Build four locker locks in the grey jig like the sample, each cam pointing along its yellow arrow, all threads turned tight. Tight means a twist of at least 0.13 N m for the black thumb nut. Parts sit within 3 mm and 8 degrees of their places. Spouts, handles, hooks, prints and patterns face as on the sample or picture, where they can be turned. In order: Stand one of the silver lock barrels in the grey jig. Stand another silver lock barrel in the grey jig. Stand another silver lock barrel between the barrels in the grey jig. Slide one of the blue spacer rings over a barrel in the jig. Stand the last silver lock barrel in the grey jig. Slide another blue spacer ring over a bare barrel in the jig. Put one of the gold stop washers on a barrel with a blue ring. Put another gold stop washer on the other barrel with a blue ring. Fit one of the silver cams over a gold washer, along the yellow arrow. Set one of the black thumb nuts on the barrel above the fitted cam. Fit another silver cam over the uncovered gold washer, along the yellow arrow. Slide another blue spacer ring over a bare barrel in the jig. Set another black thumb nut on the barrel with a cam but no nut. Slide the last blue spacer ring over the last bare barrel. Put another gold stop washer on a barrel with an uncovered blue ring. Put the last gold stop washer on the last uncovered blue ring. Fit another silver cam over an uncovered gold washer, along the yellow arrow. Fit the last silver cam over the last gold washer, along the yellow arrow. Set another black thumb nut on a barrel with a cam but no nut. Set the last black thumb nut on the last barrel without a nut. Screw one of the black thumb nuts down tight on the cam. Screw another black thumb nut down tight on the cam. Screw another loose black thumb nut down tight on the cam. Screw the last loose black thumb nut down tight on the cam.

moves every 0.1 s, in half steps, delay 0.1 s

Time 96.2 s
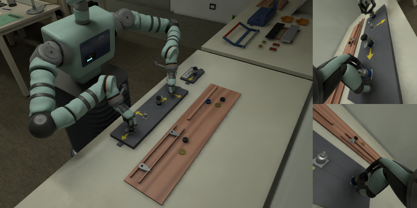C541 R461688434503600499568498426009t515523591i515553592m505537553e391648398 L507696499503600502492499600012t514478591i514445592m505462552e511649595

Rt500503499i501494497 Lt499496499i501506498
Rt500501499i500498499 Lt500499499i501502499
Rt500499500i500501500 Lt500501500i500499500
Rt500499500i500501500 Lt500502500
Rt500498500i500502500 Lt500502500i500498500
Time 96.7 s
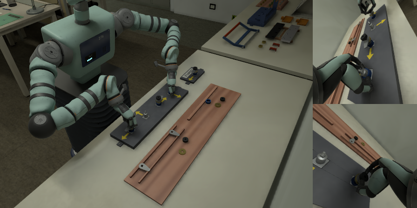C541 R461688434503600499568498426011t514522591i514555592m505537553e391648398 L507696499503600502492499600014t514479591i515444592m505462552e511649595

R498498501t500497500i500502500 Lt500503500i500498500
Rt499494501i499507500m500500501 Lt499505500i499496500
Rt499493500m500499505 Lt499503500
Rt499497500m500499506 Lt500501500i499497500m500501504
Rt500500499i500501499m500499506 Lm500502506
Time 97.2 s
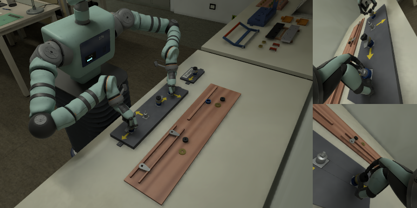C541 R461688434503600499568498426021t514515591i514562592m505536557e391648398 L507696499503600502492499600020t513484591i514439592m505463553e511649595

R498494501m500500505 L498496501m500501507
R498484501 L498484501m500500506
R502472499t500501500 L497470499
R518468492500496500500 L499452498
R537468481500492500500t500498500i500502500 L506442499t500502500i500498500m500500501
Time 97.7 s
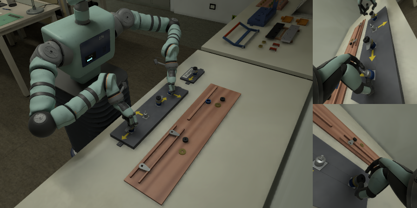C541 R462684433503600499568498427019t514517590i514561591m505536562e392645398 L507690499503600502492499600019t514483591i514439592m505464561e513645595

R558476468500482500500t500498500 L526452489500506500500m500500501e512478488
R574484459500474500500 L548470479498512501500e511492480
R580492455500466500500 L566484473498520501500m500500501e512498470
R582496454500460500500 L577490469500528500500e514504457
R582494454501460497500 L580492467500532500500
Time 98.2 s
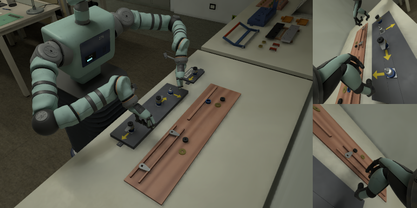C541 R483681423501600500585499448022t514515590i514563591m505536562e397644398 L522683493502600501507499600022t514485591i514437592m505464562e516642588

R584496453501460497500 L580496467498532501500
R582498454499458498500 L579498468500532500500
R580498455499458498500 L577500469500532500500
R574504459499460498500 L570502473499534498500
R565512464499460498500 L560506476499534498500
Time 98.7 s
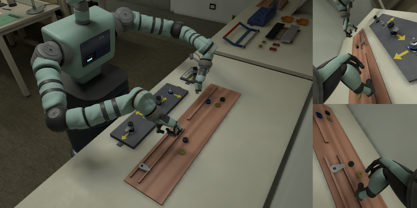C541 R505681410500600501599500484022t514515590i514563591m505536562e409644402 L544684484500600500538500592022t514485591i514437592m505464562e520644569

R549518474497462499500 L544510481500530500500
R534522483497468499500 L531514486502526499500
R517520490499478498500 L518512494501518497500
R507514496499488498500 L506508499501512497500
R501506502499494498500 L501504502
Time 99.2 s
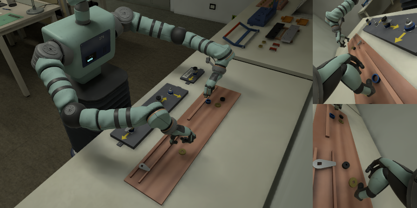C541 R515687405500600500600500509022t514515590i514563591m505536562e418645408 L552687481499600500557501582022t514485591i514437592m505464562e519643552

hold
hold
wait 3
L497494502
hold
L497496502
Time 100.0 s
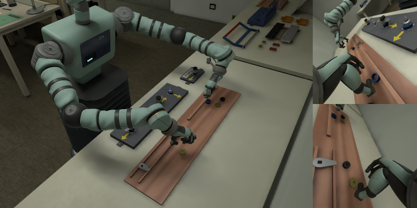C541 R515687405501600500599499510022t514515590i514563591m505536562e418645408 L552688481500600500558500582022t514485591i514437592m505464562e519643552

hold
hold
L497504502
L497512502
L496522500
L496528500
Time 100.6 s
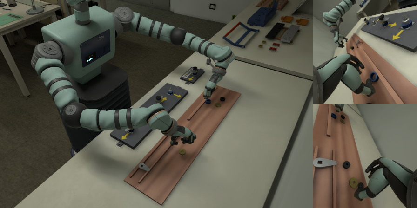C541 R515687405501600500599499510022t514515590i514563591m505536562e418645408 L552691481500600500558500582022t514485591i514437592m505464562e518644552

L496528500
L497526502
L497520502
L496512500
L496506500
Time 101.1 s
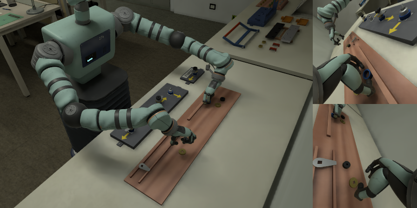C541 R515687405501600500599499510022t514515590i514563591m505536562e418645408 L552698481500600500558500582022t514485591i514437592m505464562e517647550

hold
L499498503
Lt500497500i500503500
L497496502t501494500i501506500
hold
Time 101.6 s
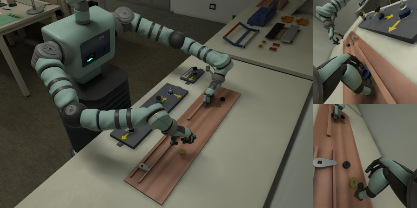C541 R515687405501600500599499510022t514515590i514563591m505536562e418645408 L552699481500600500558500582019t514483591i514439592m505464562e517648550

Li501506500
Li500506500
Lt500499500i500506500
Lt499502499i500501499
Lt500498499i501502498m500500498
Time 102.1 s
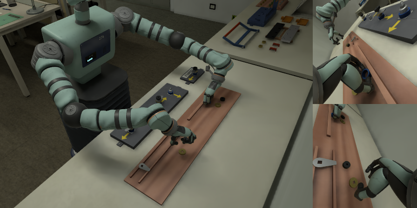C541 R515687405501600500599499510022t514515590i514563591m505536562e418645408 L552699481500600500558500582013t514481591i514446592m505464562e517648550

Lt500495498i501504497m500500497
hold
Lt500494498i501507498m500500497
L497488502m500500497
L497478502
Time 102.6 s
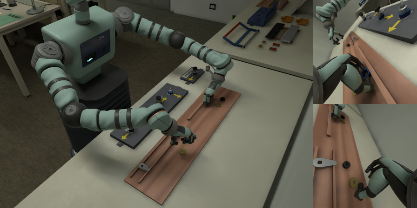C541 R515687405501600500599499510022t514515590i514563591m505536562e418646408 L552698481500600500558500582011t514478590i515445592m505463558e517647550

L496464500i501508497m500500497
L490452499
L476438495
L456430488m500500498
L431442480
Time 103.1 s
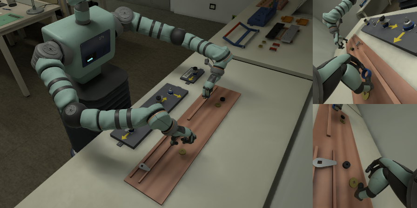C541 R515687405501600500599499510022t514515590i514563591m505536562e418645408 L547685479500600500557500582011t514478591i514445592m505463555e519643555

L410462473
L401480470m500499499
L398492467
L396496468
L396498468
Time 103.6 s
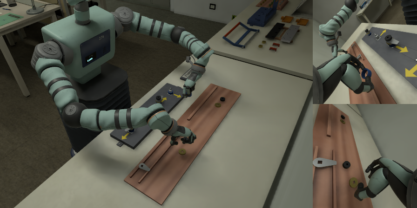C541 R515687405501600500599499510022t514515590i514563591m505536562e418646408 L521680471501600500557499582012t514478591i514445592m505463553e519645558

L398498467
L398498467
L399498469
L399498469
L404500470
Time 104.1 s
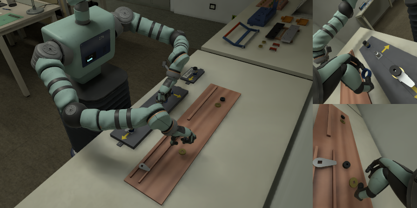C541 R515687405501600500599499510022t514515590i514563591m505536562e418645408 L493680462501600500557499582012t514478591i514445592m505463553e517647550

L413504474
L430508479
L447510485
L468512493
L486512499
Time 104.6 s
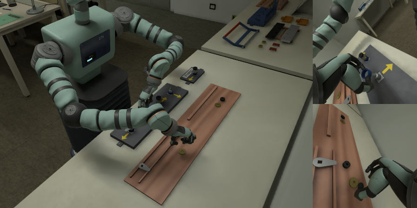C541 R514687405501600500599499510022t514515590i514563591m505536562e418645408 L476683456500600500557499582012t514478591i514445592m505463553e514650542

L497506502
hold
L498498501
hold
L499498503
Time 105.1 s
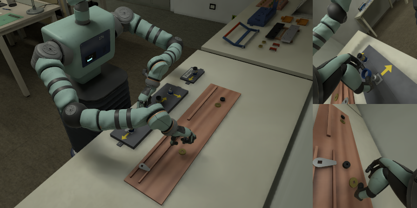C541 R514687405501600500599499510022t514515590i514563591m505536562e418645408 L476684456500600500557500582012t514478591i514445592m505463553e513651542

L499506503498500501500
L499514503499500503500
L500518504499500503500
L499518503
L501512502498500501500
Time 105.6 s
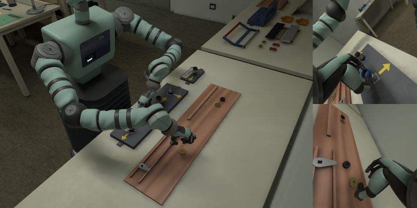C541 R515687405501600500599499510022t514515590i514563591m505536562e418646408 L476689456498600500557501582012t514478591i514445592m505463553e512654543

L501508502
L499504503
L498502501
L498504501
R498496501 L499508503
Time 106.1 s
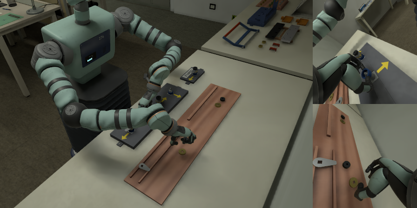C541 R514687405501600500599499510022t514515590i514563591m505536562e418645408 L476691456498600499558502582012t514478591i514445592m505463553e512656544

L499516503
L498524501
L498520501
L499510503
hold
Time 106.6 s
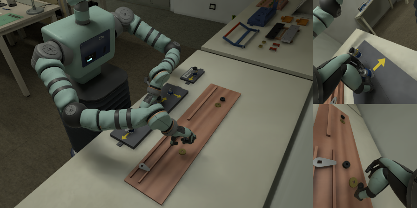C541 R515687405501600500599499510022t514515590i514563591m505536562e418645408 L476696456498600499558502582012t514478591i514445592m505463553e510659544

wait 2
L498498501t500498499i501504498
Lt499500500i500501500
Lt500501500i500499500
Lt500502500i500498500
Lt500503500i500498500
Lt500504500i500497500
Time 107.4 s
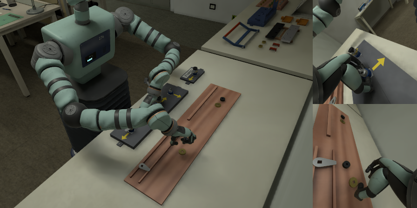C541 R515687405501600500599499510022t514515590i514563591m505536562e418645408 L476696456498600499558502582015t514480591i514443592m505463553e510659544

Lt499504500i499496500
Lt499501500i499496499m500501504
Lm500500505
Lt500499500i500499499m500500505
Rt499498500i499502500 L499490503m500500502
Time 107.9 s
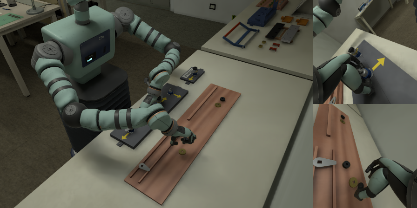C541 R515687405501600500599499510022t514515590i514563591m505536562e418645408 L476696456498600499558502582019t513483591i514438592m505463557e510659544

L499476503m500500503
L499458503m500501503
Ri500501500 L499442503m500500503
L515440505t500504500i500496500m500500502
L541450511500496500500
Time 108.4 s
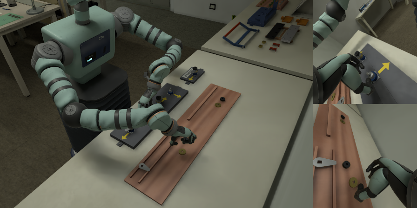C541 R514687405501600500599499510025t513513590i513566591m505536562e418645408 L478685457498600499557502582020t513483591i514438591m505463561e513652544

R498496504 L566466515500488500500t500504500m500500501
L585480518500484500500
L594490522500478500500
R499496503 L596496522500474500500
L596498522502470499500
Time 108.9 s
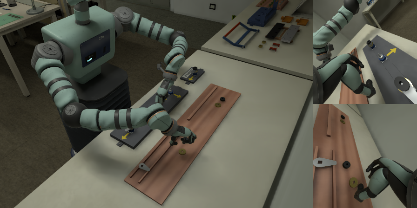C541 R515687405501600500599499510025t513513590i513566591m505536562e418645408 L501681461498600499542502591025t513487591i514435591m505463562e518647554

R498496504 L595496523502468499500
R498496504 L594496522501470497500
R498496504501500502500 L595498521501470497500
L595498521499468498500
L594498522499470498500
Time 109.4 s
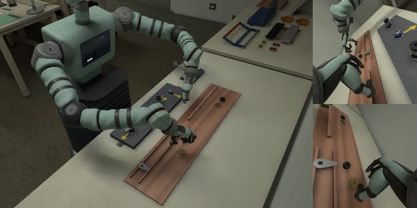C541 R515687406500600501599500510025t513513590i513566591m505536562e418645408 L528681467499600499514501599025t513487591i514435591m505463562e519644562

L594496522502470499500
L594496522502468499500
L590502519501470497500
R498498504 L582508517501470497500
L566514515501472497500
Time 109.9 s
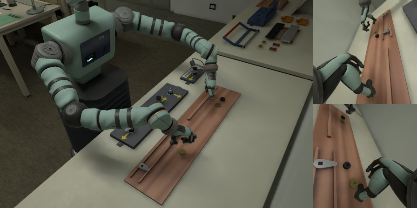C541 R515687406500600500599500510025t513513590i513566591m505536562e418645408 L554682473499600500485500599025t513487591i514435591m505463562e520642562

L548520511501478497500
L530520508501484497500
L515516503501490497500
L505510501500494500500
L498504501500498500500
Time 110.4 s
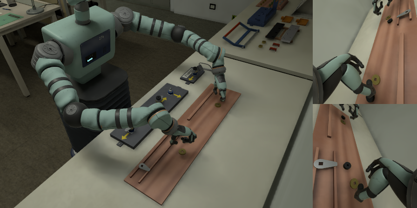C541 R515687406500600500599500510025t513513590i513566591m505536562e418645408 L562687475499600500471500596025t513487591i514435591m505463562e520644560

hold
hold
hold
R498504501 L498504501
R498514501 L498512501
R497524502 L497522502
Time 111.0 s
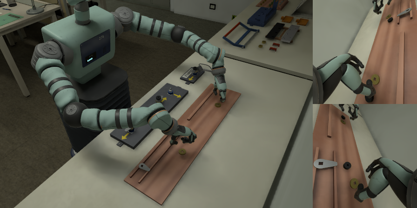C541 R515688406500600500599500510025t513513590i513566591m505536562e419646409 L562689475500600500471500596025t513487591i514435591m505463562e519645560

R497532502 L497530502
R497532502 L497530502
R497528499 L497528502
R497522499 L497520502
R497514502 L498512501
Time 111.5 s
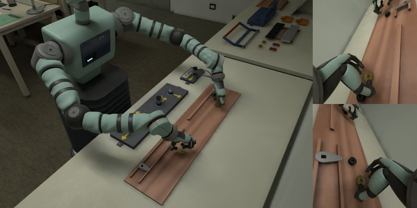C541 R515697406500600501599500510025t513513590i513566591m505536562e419650411 L562697475500600500471500596025t513487591i514435591m505463562e518649559

R497506502 L497506499
R497502502 L496502500
hold
R498496501
Rt500502500i500497500 L498496501t500498500i500503500
